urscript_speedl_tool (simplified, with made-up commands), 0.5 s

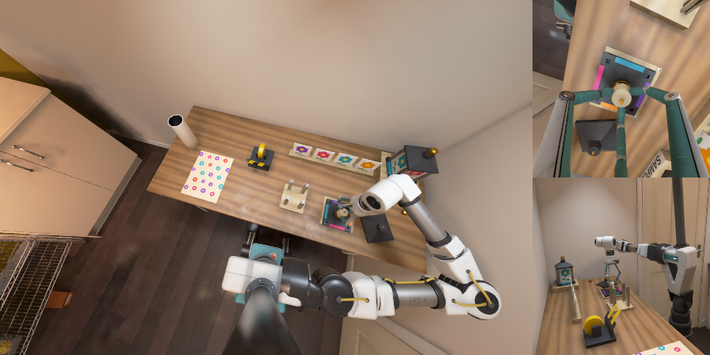R 351 821 144, 0 100 0, 43 0 90, 32, tips 0 -22 199, 20 12 199, -19 11 199. Base. Camera 1746, -1 93 36, 100 1 0

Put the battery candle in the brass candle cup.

speedl(in_tool([-0.001, -0.001, 0.024, 0.00, 0.00, 0.00]), a=5)
rq_move(230)
set_thumb([0.000, 0.000, 0.000])
set_index([0.000, 0.000, 0.000])
set_middle([0.001, 0.000, -0.002])
set_base([0.000, 0.000, 0.000])
